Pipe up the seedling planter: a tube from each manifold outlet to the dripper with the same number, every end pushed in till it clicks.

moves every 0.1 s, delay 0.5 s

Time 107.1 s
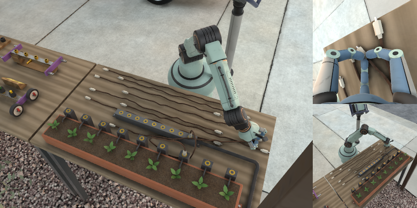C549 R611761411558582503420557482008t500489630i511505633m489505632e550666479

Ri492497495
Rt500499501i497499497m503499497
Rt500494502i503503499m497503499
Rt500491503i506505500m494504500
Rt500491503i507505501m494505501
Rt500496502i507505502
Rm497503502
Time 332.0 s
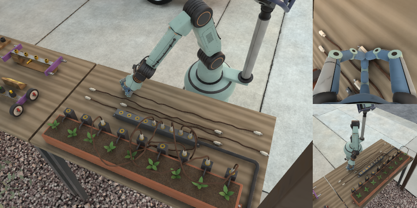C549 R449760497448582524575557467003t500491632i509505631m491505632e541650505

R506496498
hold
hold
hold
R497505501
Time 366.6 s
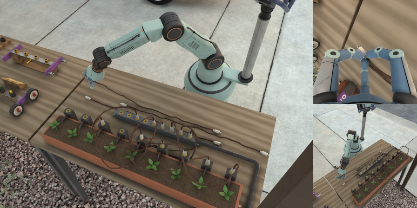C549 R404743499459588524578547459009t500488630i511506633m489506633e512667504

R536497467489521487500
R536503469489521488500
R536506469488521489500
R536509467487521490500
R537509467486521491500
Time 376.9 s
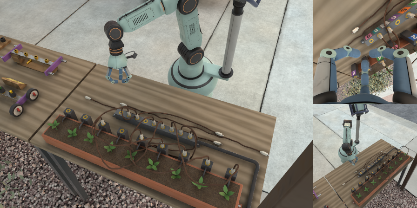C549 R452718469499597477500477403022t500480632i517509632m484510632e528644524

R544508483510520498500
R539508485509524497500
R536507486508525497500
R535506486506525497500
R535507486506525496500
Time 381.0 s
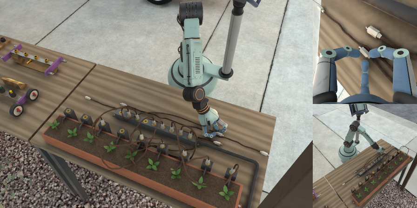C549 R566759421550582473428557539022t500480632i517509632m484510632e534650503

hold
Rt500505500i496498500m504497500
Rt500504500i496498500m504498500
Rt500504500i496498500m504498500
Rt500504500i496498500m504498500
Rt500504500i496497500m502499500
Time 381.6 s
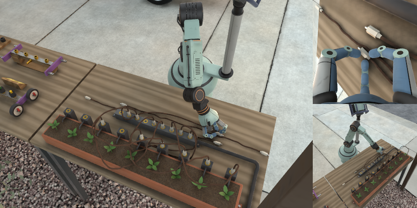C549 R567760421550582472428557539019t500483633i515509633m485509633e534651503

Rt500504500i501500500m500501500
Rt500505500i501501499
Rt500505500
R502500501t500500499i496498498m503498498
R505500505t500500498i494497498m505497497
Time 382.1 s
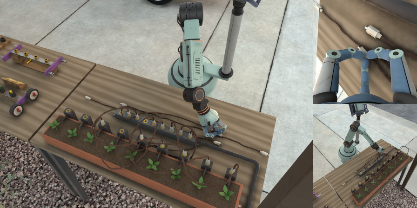C549 R567760421550582472428557539007t500489632i510506633m490505633e534651503

R509500508t500500498m505497497
R512500509m504498498
R512500509t500501500
R513500510500499500500t500503501i497499501m503498501
R512501510
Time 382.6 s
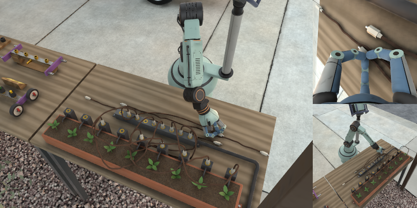C549 R567760422550582472428557540003t500494632i510505632m490505632e534651503

R510501508i496498501m504498500
R507501506500500500500t500502498i498499499m503499498
Rt500504497i495498497m505497496
Rt500505497
Rt500504498i496499498m504498497
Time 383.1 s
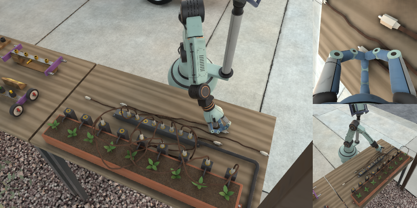C549 R574760426550582473428557539000t500493633i507504632m492504633e535649506

hold
Rt500503498
R501501500t500501498i498500498m503498497
R501502499t500495498i503503499m498501498
R501499499t500489500i508506500m493504499
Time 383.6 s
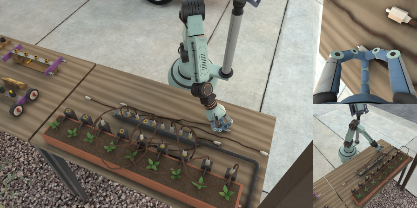C549 R576760428550582472428557539000t500494633i507503632m493504634e536648507

R501493500t500487501i509507501m491505500
R497487502t500491501i508505502
R491484504
R488485505t500500499i501500500
R489490505
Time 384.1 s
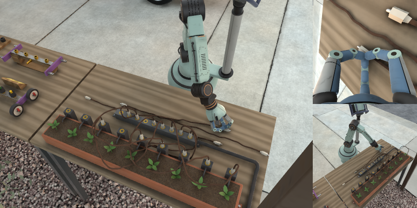C549 R576760428550582473428557539002t500491632i508504631m492504632e536649507

R492494504
hold
hold
hold
hold
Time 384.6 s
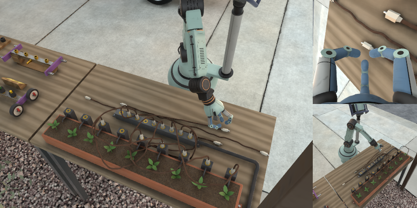C549 R573753430550582472428557539022t500481633i517510633m484509633e535646513

R501505496500496500500
R503510492500492500500
R504513490501488499500
R506514490500486499500
R507515492500490500500
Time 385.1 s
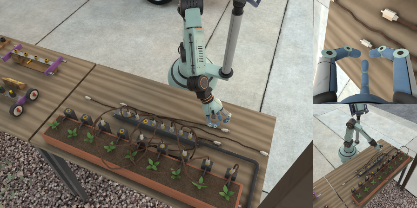C549 R571752431550582473428557539022t500481632i516510633m484509633e535646515

R507514495500494500500
R504510498
R501507500
R501506500
R502505500
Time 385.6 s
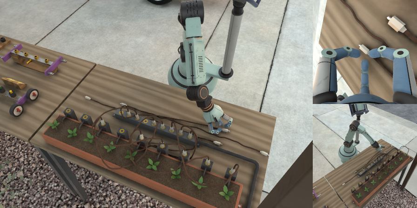C549 R574758427555582483422558525022t500481632i516510633m484509633e535650505

Ri501503502
Ri501504503
Rm500501500
R502505501497500500500i501504503
R502505501494500501500i501504503
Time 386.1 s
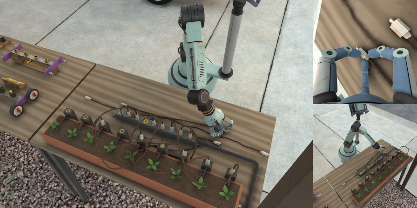C549 R574762426555582484421557522021t500481632i516507631m484509633e535652500

R502505500496499500500i502505502
hold
Ri501504501m498504502
hold
Rt500505500i496499500m503502502
Ri496498500m503501502
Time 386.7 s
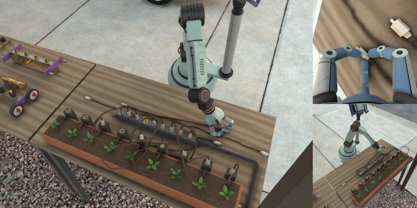C549 R574762426553582479420557519020t500481632i516508633m485508631e535651502

Ri495498500
Rt500504500i495498499m504500501
Rt500499501i495497500m504500501
Rt500499500i498499499m501502500
R502505500499501500500t500502498i496497496m504500497
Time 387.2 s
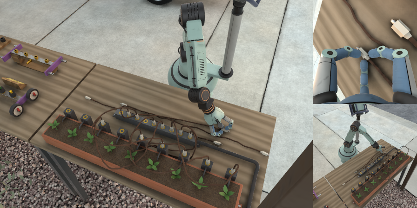C549 R574762426553582479420557518018t500483632i515508633m484506631e535651502

Ri496498496m505501497
hold
Rt500502500m503502500
Ri495498497
hold
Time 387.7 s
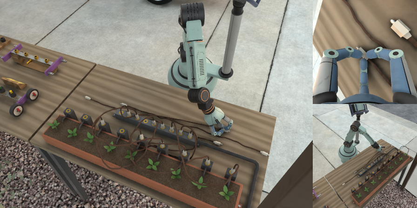C549 R574762426554582479420557518013t500484632i511506633m486504632e535651502

R501503499
R501501499
R501497499
R501492499
R500488500t500502500i494497496m504498499
R500485501t500503499i495497497m505497498
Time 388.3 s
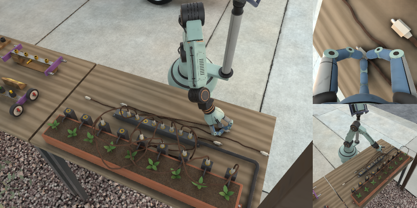C549 R575762426554582479420557518011t500486631i511506633m488504630e535651502

R500485500t500504498i494497496m506497496
R500491500t500504498i493496496m508497495
Rt500504498i492496495
Rm508497495
Rt500502500m508497495
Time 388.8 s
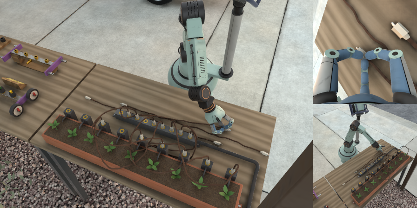C549 R575758426554582478420557518008t500487631i509505632m488506632e535650504

R501500500
R504501503
R508503507t500502500i492497494m509497495
R511504509
R511506510
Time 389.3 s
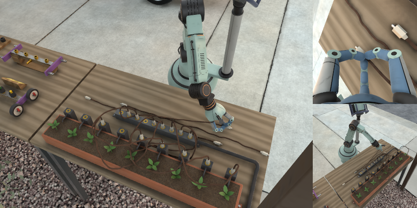C549 R575755426554582478420557518003t500492629i508503632m489504632e535649507

R510509509i491496494
R508512507
R505511504
R501509501
R500505500
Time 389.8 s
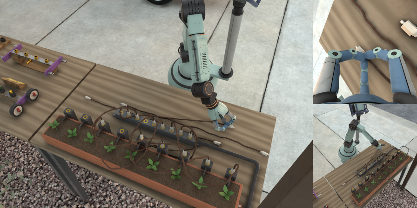C549 R579756429554582478420557518003t500492629i509504632m490504632e536648508

hold
hold
hold
hold
hold
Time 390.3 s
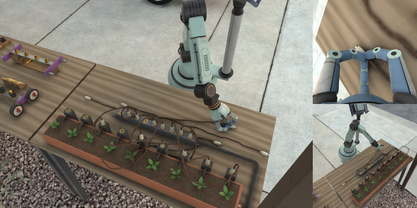C549 R582761431554582478420557518003t500493629i509503633m490504632e537649506

hold
Ri492497494m508497495
Rt500496502i497500497m503500497
Rt500491503i505504499m496504499
Rt500489504i508506500m494506500
Rt500489503i508507500m493506501
Rt500495501i505504501
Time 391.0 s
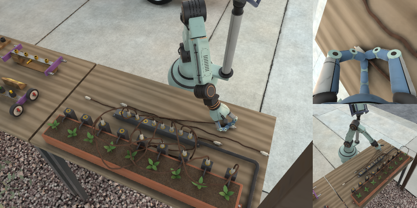C549 R582762431554582478420557518002t500493629i509503633m490504632e537649506

Rm495504502
hold
Rm496504502
hold
R498499501
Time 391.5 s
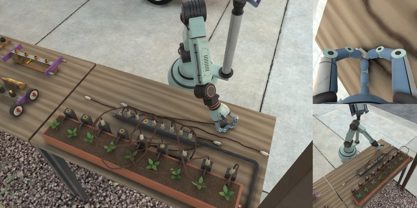C549 R582761431554582478420557518017t500482632i515508632m486507631e537649506

R494493502m497504502
R492488502m498503502
R491486502m501499500
R490487502m502498499
R491487502
R493489502
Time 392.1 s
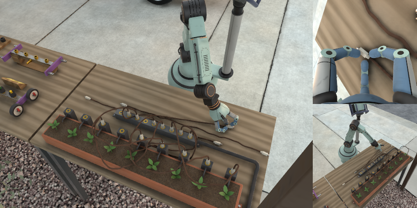C549 R581761431553582478420557518024t500480632i517510633m482510633e537649506

R496494501
hold
hold
hold
R504505499502497500500
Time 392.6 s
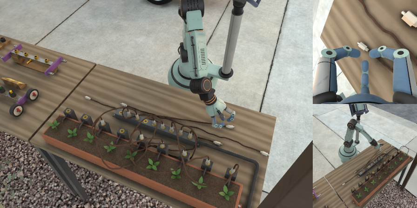C549 R576753433554582478420557518023t500480632i517510633m483510633e535647512

R508510497503495500500
R511513495504493499500
R512515495505492499500
R510515496504494499500
R508513498502497500500
R505510500500498500500
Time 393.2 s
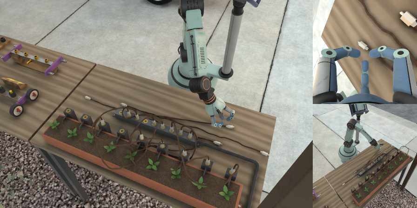C549 R576753433554582480420557517023t500480632i517510633m483510633e535647512

R502507500
hold
R500504500i500501501
hold
Ri500502501m501502501
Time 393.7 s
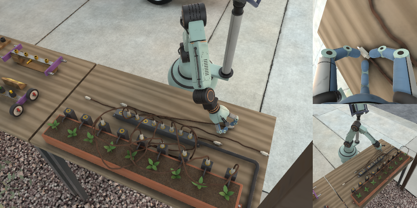C549 R582761431556582492419557513023t500480632i517510633m483510633e537652500

Rt500505500i496500501m504500501
R501504500
Rt500505500i496499500m505499500
R501505500t500499500i495499500m505499500
Rt500499500i495499500m505499500
Ri499501500m501501500
Rt500503499i497500498m504501498
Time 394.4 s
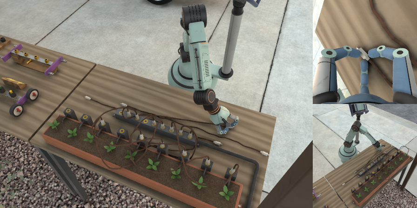C549 R582762431556582492418557511021t500481632i516508632m483508632e537652500

R502501500t500505498i496500497m505500497
R501496500t500504498
R501491500
R500488500t500501500i496499498
R500485499t500502500i494497497m505497497
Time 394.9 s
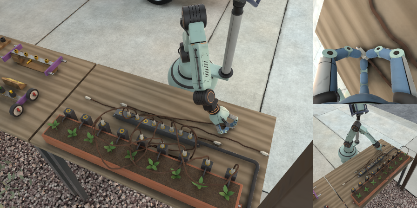C549 R581762431556582492419557511015t500482632i513505633m486505633e537652499

R500485499i494497496m506497496
R500491500t500503499i493496495m507496495
Ri492496495m508496495
Rt500504498m509496495
R500500500
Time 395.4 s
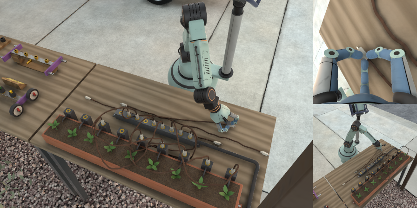C549 R582758431557582492419557512011t500486631i512506632m488506632e537651501

Rt500504498
Ri491496494
hold
hold
R500504500
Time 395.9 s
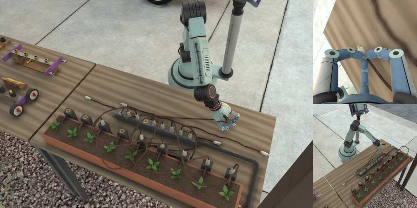C549 R582755431557582492419557512009t500487630i511505632m488505632e537650504

R499508501
R499511500
R500513500
R500512500
R500508500
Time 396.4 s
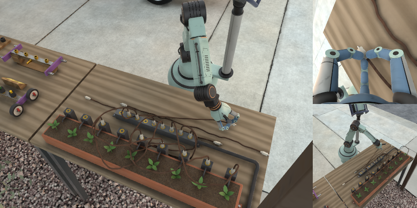C549 R582755431557582492419557511009t500488630i511505633m488505633e537650504

hold
hold
hold
hold
Rt500502500
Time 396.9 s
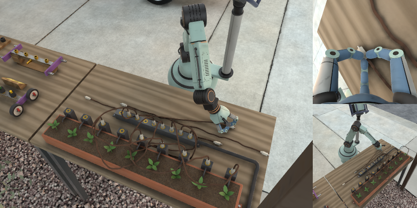C549 R582761431557582492419557512009t500488630i511505633m488505633e537652500

Rt500500501i495498496m504499496
Rt500495502i502502499m498502499
Rt500492503i506504500m494504500
Rt500492503i507505500m493505501
Ri506504501
Ri502502501m498502501
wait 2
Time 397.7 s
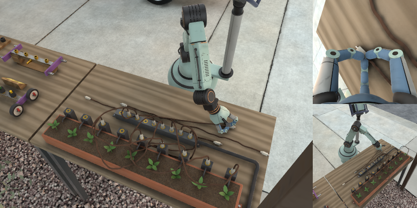C549 R582761431557582492419557512007t500489629i510505632m490505631e537652500

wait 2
R496495501
R492489501
R491486501
R491485501
R491486501
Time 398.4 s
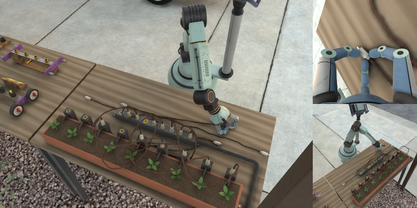C549 R582762431557582492419557512023t500481632i516510633m483510633e537652500

R491487501
R495493500
hold
R500500500
hold
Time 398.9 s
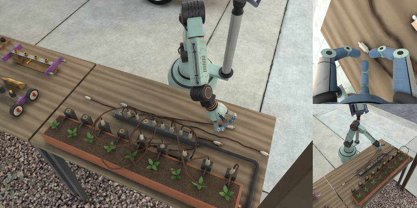C549 R578755432557582492419557512022t500481632i516510633m483510633e536650504

R501501500
R505507499500499500500
R510513498500498500500
R513517497500498500500
R514518497500498500500
R509516499
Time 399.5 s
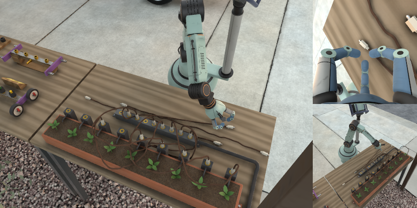C549 R576752432557582492419557512022t500481632i516510633m483510633e535649506

R503512500
hold
R500503500
hold
hold
